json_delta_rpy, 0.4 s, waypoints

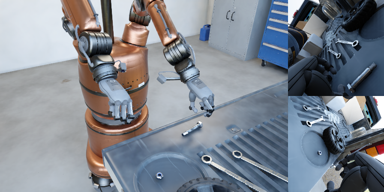R 637 -328 947, 15 -19 -97, 99 8 13, 17, tips 13 18 90, 14 58 91, 5 37 62, -8 34 56. L 687 -64 886, 19 0 -98, -98 0 -19, 17, tips 14 -19 90, 14 -59 91, 5 -37 63, -8 -34 56. Camera 1070 -562 1326, -69 50 -52, 59 81 -1

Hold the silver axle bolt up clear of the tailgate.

{"right": {"position": {"x": 3.4, "y": -0.7, "z": 0.0}, "rotation": {"roll": -0.1, "pitch": -0.4, "yaw": 0.1}, "grip": 0.18, "thumb": {"thumb_x": 0.9, "thumb_y": 2.1, "thumb_z": 0.7}, "index": {"index_x": 0.3, "index_y": 1.1, "index_z": 0.4}, "middle": {"middle_x": 0.0, "middle_y": 0.0, "middle_z": 0.5}, "ring": {"ring_x": 0.0, "ring_y": 0.0, "ring_z": 0.5}}, "left": {"position": {"x": -0.3, "y": 0.4, "z": 0.0}, "grip": 0.16, "thumb": {"thumb_x": 0.0, "thumb_y": -1.4, "thumb_z": -0.1}, "index": {"index_x": 0.0, "index_y": 0.4, "index_z": 1.0}, "middle": {"middle_x": 0.0, "middle_y": 0.0, "middle_z": -1.0}, "ring": {"ring_x": 0.0, "ring_y": 0.0, "ring_z": -2.0}}}
